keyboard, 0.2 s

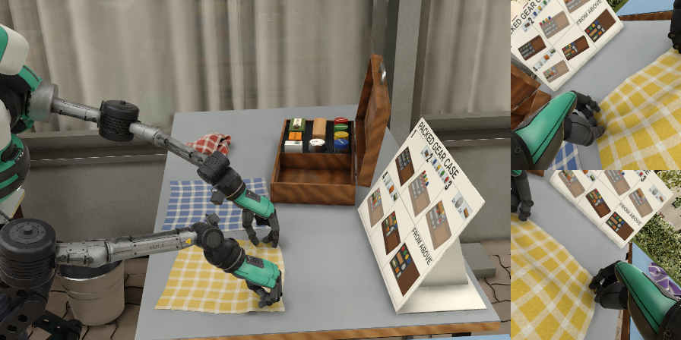R -8 868 1062, 4 100 1, 99 -4 14, 0, tips 16 63 114, 24 62 126, 5 41 116, -10 40 66, -22 39 60. L -14 866 1294, 1 100 0, -100 1 6, 18, tips 15 -37 124, 24 -81 127, 5 -58 125, -10 -40 66, -21 -39 59. Base. Camera 1702, -1 46 89, 100 3 0

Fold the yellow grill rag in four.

R> f1 z22 index 0 1 0 L> r1 x4 thumb 0 -6 -1 index -1 9 -1 middle 1 3 -1
